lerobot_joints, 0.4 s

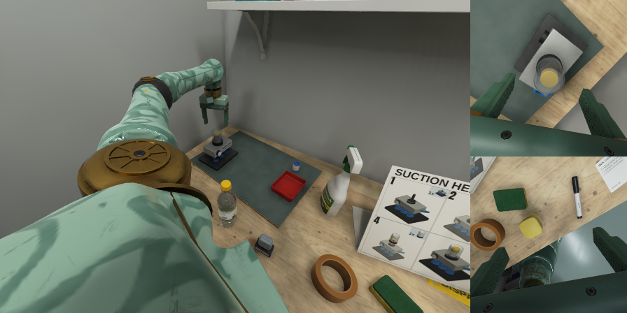R joints 109 33 -103 97 135 -102 88, 465 -148 297, 0 0 -100, 9 -100 0, 110. L joints 79 85 -79 53 124 -106 -132, 317 728 224, 0 0 -100, -73 68 -1, 84. Torso joints 471. Base. Head 62 41. Camera 69 75 617, 36 67 -65, 88 -47 0
{"right_j1.pos": 108.9, "right_j2.pos": 32.8, "right_j3.pos": -103.0, "right_j4.pos": 96.5, "right_j5.pos": 135.2, "right_j6.pos": -102.3, "right_j7.pos": 88.1, "right_grip.pos": 100, "left_j1.pos": 79.1, "left_j2.pos": 85.3, "left_j3.pos": -79.2, "left_j4.pos": 53.0, "left_j5.pos": 124.4, "left_j6.pos": -105.9, "left_j7.pos": -131.9, "left_grip.pos": 76, "t1.pos": 470.6, "forward.pos": 0.0, "left.pos": 0.0, "turn_left.pos": 0.0, "pan.pos": 62.1, "tilt.pos": 40.5}

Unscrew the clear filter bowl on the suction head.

{"right_j1.pos": 109.0, "right_j2.pos": 32.9, "right_j3.pos": -103.0, "right_j4.pos": 96.6, "right_j5.pos": 135.2, "right_j6.pos": -102.3, "right_j7.pos": 88.1, "right_grip.pos": 100, "left_j1.pos": 74.8, "left_j2.pos": 82.5, "left_j3.pos": -80.4, "left_j4.pos": 47.9, "left_j5.pos": 124.4, "left_j6.pos": -99.4, "left_j7.pos": -137.5, "left_grip.pos": 62, "t1.pos": 470.6, "forward.pos": 0.1, "left.pos": 0.3, "turn_left.pos": 0.0, "pan.pos": 62.1, "tilt.pos": 40.5}
